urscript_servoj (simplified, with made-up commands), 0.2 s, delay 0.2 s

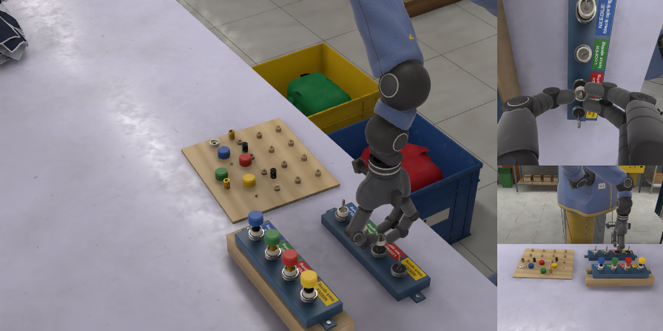R joints -35 136 22 117 -53 22 6, 660 -421 971, 0 1 -100, -79 62 1, 12, tips 0 -19 158, 15 16 159, -15 16 160. Torso joints 625. Base. Camera 1848 -162 2124, -71 -32 -62, -38 92 -4
servoj([-0.6087, 2.3715, 0.3754, 2.0494, -0.9253, 0.3834, 0.1006])
rq_move(235)
set_thumb([0.000, -0.019, 0.158])
set_index([0.015, 0.016, 0.159])
set_middle([-0.015, 0.016, 0.160])
set_torso([0.625])
set_base([0.000, 0.000, 0.0000])

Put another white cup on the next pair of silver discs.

servoj([-0.6371, 2.3668, 0.3720, 2.0545, -0.9072, 0.3510, 0.1063])
rq_move(232)
set_thumb([0.000, -0.020, 0.159])
set_index([0.015, 0.017, 0.159])
set_middle([-0.015, 0.017, 0.160])
set_base([0.000, 0.000, -0.0001])
